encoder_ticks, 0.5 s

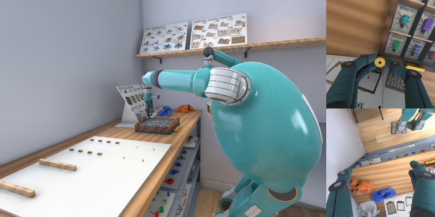R joints 143 116 -84 129 124 -110 -42, 291 -358 245, 0 0 -100, 0 100 0, 126, tips 0 -75 146, 12 74 147, -12 74 147. L joints 121 13 -85 34 -76 88 158, 610 -60 69, -1 -2 -100, -37 93 -1, 16, tips 0 17 145, 12 -16 146, -12 -15 147. Torso joints 415. Base. Camera -43 822 299, 51 -84 -17, -86 -52 -3
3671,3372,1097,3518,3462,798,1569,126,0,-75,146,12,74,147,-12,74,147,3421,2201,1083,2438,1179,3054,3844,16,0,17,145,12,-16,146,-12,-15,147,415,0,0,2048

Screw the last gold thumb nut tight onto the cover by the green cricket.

3671,3372,1097,3517,3462,798,1569,126,0,-75,146,12,74,147,-12,74,147,3413,2201,1080,2443,1176,3045,3846,1,0,3,139,12,-5,143,-12,-3,142,415,0,0,2048
